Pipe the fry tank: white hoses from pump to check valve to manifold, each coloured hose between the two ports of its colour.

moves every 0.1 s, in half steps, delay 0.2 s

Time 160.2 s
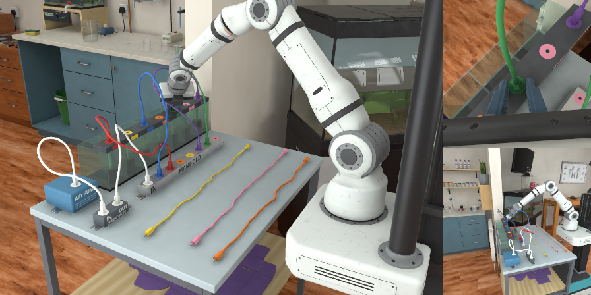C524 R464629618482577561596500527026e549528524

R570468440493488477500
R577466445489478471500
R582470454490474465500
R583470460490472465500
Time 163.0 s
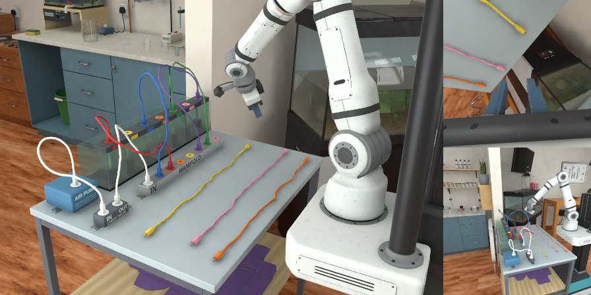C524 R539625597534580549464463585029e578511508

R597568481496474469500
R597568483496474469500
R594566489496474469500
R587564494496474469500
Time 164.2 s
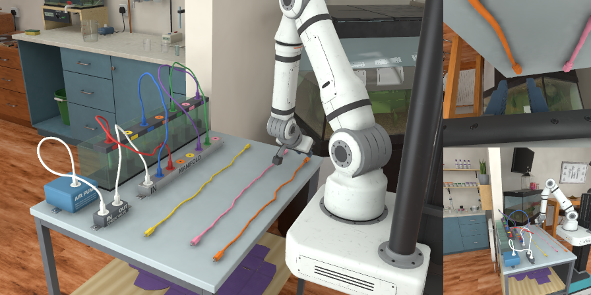C524 R578657590547565560421500562029e570524534

hold
hold
hold
R511500505
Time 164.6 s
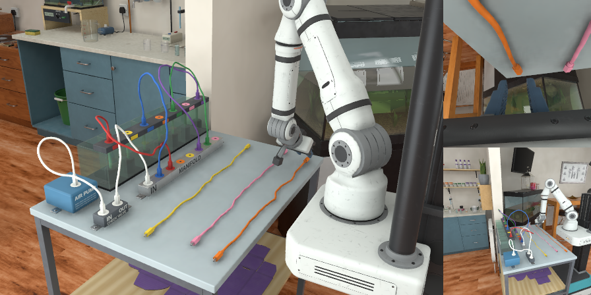C524 R578657590547565560421500562029e570524534

hold
hold
hold
R511512509
R514524514502498498500
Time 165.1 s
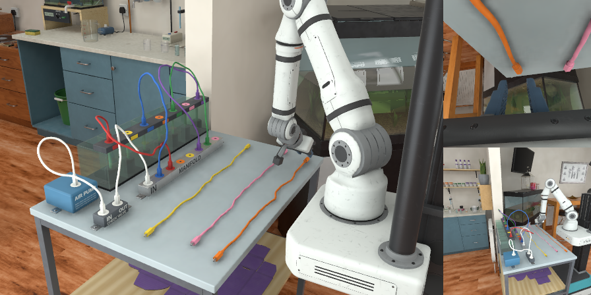C524 R578657590547565560421500562029e570524533

R518532516
R518530516
R518524514502498498500
R515520512
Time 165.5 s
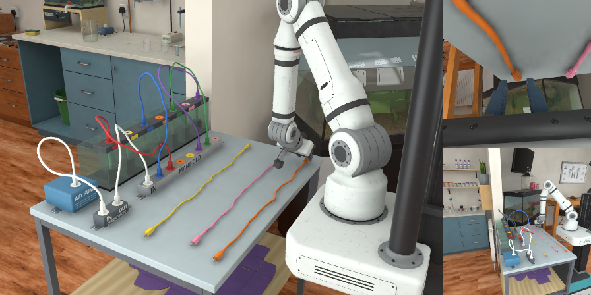C524 R579662593547565560421500562029e569528539

R513512508
R509506505
hold
R510502503502498500471
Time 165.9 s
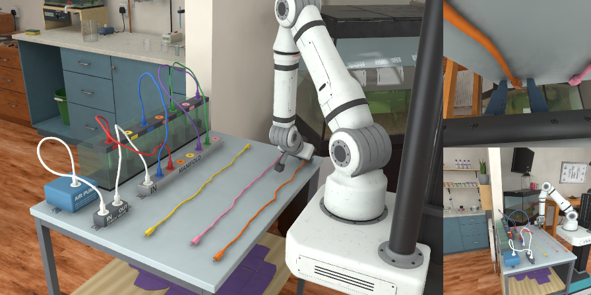C524 R580664594547565560421500561029e569530542

hold
hold
R507502505500498498500
R507502505
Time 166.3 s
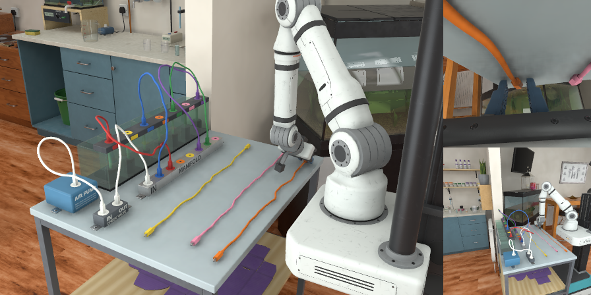C524 R580664594546565560421500561019e569530542

hold
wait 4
R511502505
hold
hold
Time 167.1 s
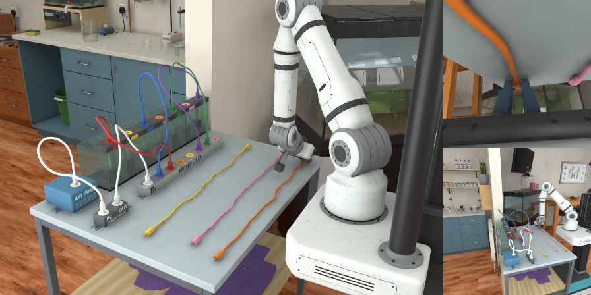C524 R580664594547565560421500561014e569530542

hold
R501480506500500504500
R491456509497502512500
R469432510491504521500
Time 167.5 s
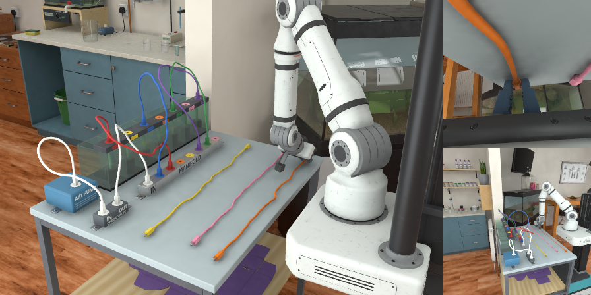C524 R580663594547566559421500562014e570529541

R450422512488508529500
R432418516486508531500
R423420517488508531500
R418428514486508529500
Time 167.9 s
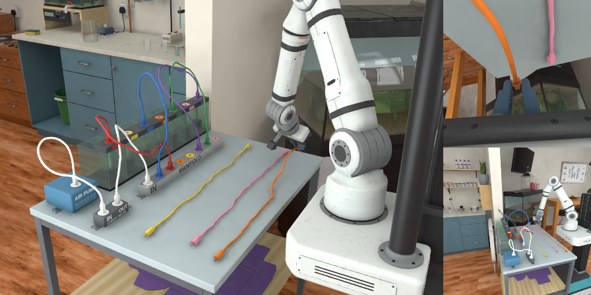C524 R570648596537578551426492567014e579515522

R416432514486508529500
R411438517484508528500
R407442519482508532500
R407448521478508534500
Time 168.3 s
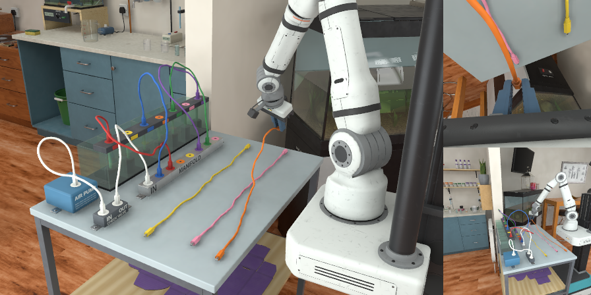C524 R551634599523588542432483572014e583510511

R407458521476510533500
R407468519474510533500
R408474515474510533500
R408476513474510533500
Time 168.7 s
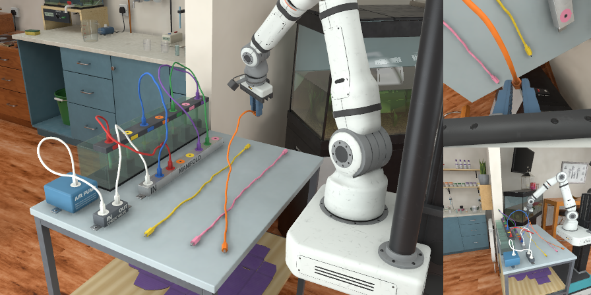C524 R530624604505596528442480579014e581511513

R408480509472510533500
R409486503470510531500
R410492497470510531500
R411500487468510528500
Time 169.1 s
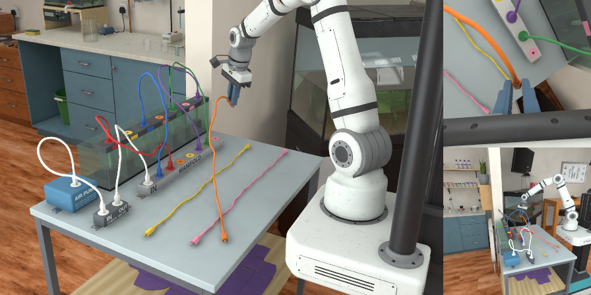C524 R509618609483598513452481586014e577515520

R414512478466510528500
R416530466467510526500
R419542454465512526500
R422554444463512524500
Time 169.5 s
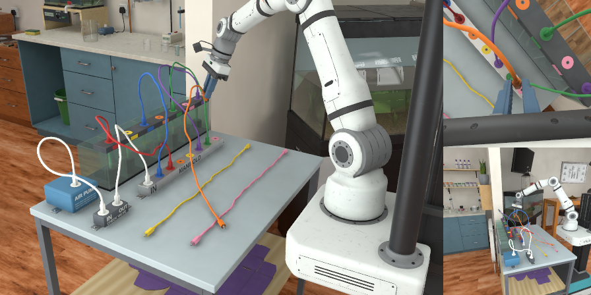C524 R487615610463593498461486591014e570521528

R427560439463512524500
R435564434465512520500
R446562433468510514500
R463556437473506505500
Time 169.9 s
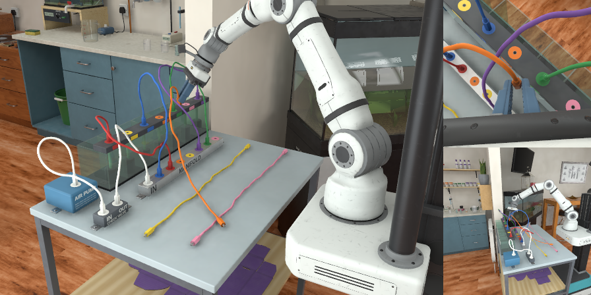C524 R466619605444582487470495595014e562528535

R485552442480504498500
R510544447
hold
R538536456
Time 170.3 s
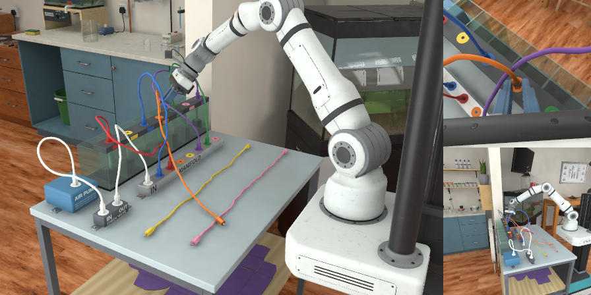C524 R454622602439578483474500596014e556532536

hold
hold
hold
hold
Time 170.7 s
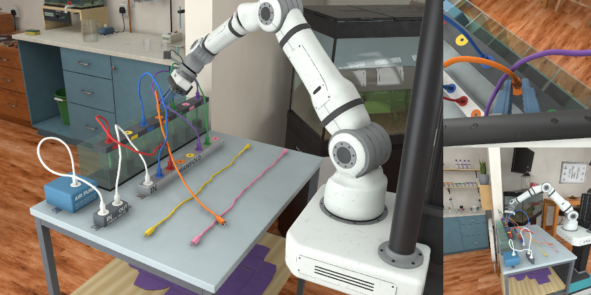C524 R454622602439578483474500596014e556532537

R538536454
R538536452
hold
R538534454
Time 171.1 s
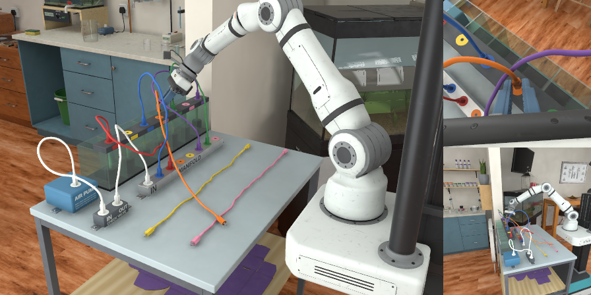C524 R454623602439578483474500596014e556532536

hold
hold
hold
hold
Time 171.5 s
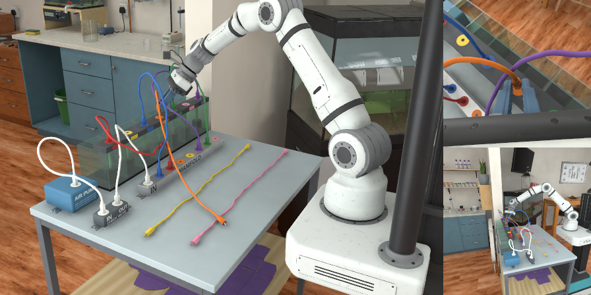C524 R454622601439578483474500596014e556532536

hold
hold
R540536456487500494500
R539540458486500496500
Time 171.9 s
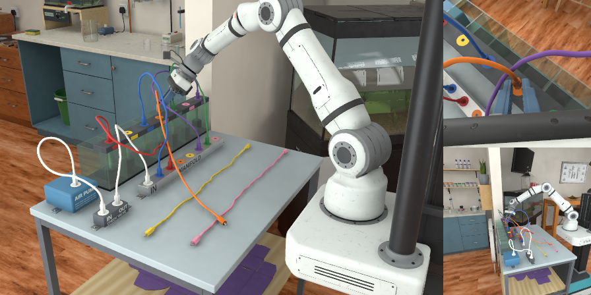C524 R454622601439578483474500596014e556532536

R539546458486500496500
R537548458
R538548456
R538548456487498492500
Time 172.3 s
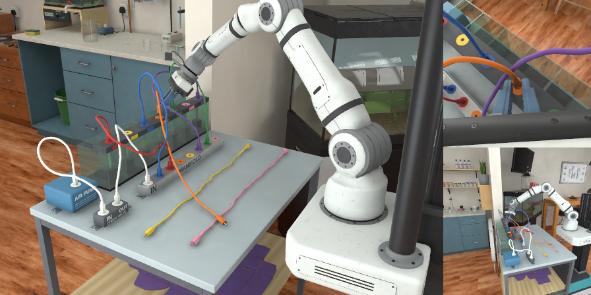C524 R454624602437576483474500597014e556532537

R538550456
R537550458
R538550456
R538552456
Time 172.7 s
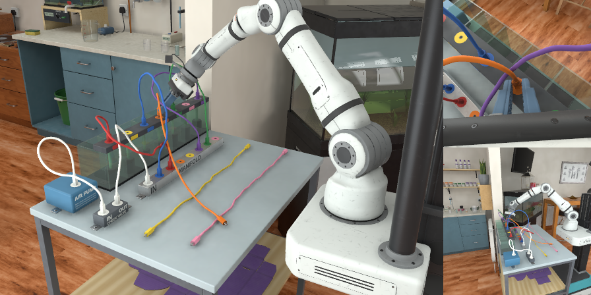C524 R454626602437576482473501596014e556534538

R538556456
R538558456
R538560456
hold
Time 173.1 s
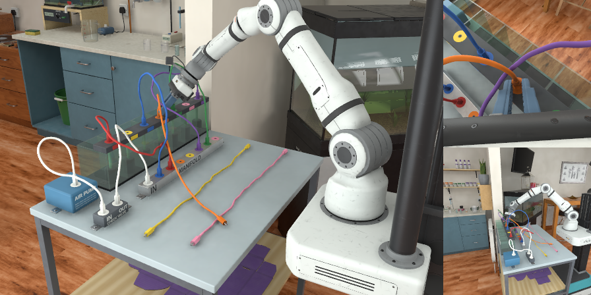C524 R454627602436575482473500596014e555534539

R538552456
hold
hold
R538546456
R538542456487500488512
